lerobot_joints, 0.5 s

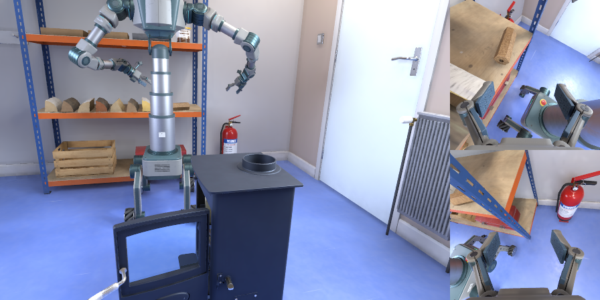R joints -42 58 15 89 -55 36 -70, 318 -510 766, 63 42 -65, 36 -90 -23, 84. L joints -20 38 -21 124 -116 47 -37, 278 91 804, 28 -77 -57, -86 -47 22, 96. Torso joints 407. Base. Camera -1826 -70 946, 94 -18 -28, -17 -98 3
{"right_j1.pos": -42.2, "right_j2.pos": 57.7, "right_j3.pos": 14.6, "right_j4.pos": 89.1, "right_j5.pos": -54.6, "right_j6.pos": 36.2, "right_j7.pos": -70.3, "right_grip.pos": 87, "left_j1.pos": -19.7, "left_j2.pos": 37.5, "left_j3.pos": -20.8, "left_j4.pos": 124.3, "left_j5.pos": -115.7, "left_j6.pos": 46.9, "left_j7.pos": -36.8, "left_grip.pos": 100, "t1.pos": 407.1, "forward.pos": 0.0, "left.pos": 0.0, "turn_left.pos": 0.0}

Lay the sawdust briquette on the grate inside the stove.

{"right_j1.pos": -40.7, "right_j2.pos": 66.9, "right_j3.pos": -11.4, "right_j4.pos": 105.9, "right_j5.pos": -57.5, "right_j6.pos": 0.9, "right_j7.pos": -40.1, "right_grip.pos": 87, "left_j1.pos": -19.7, "left_j2.pos": 37.5, "left_j3.pos": -20.8, "left_j4.pos": 124.3, "left_j5.pos": -115.8, "left_j6.pos": 47.0, "left_j7.pos": -36.8, "left_grip.pos": 100, "t1.pos": 407.0, "forward.pos": 0.0, "left.pos": 0.0, "turn_left.pos": 0.0}
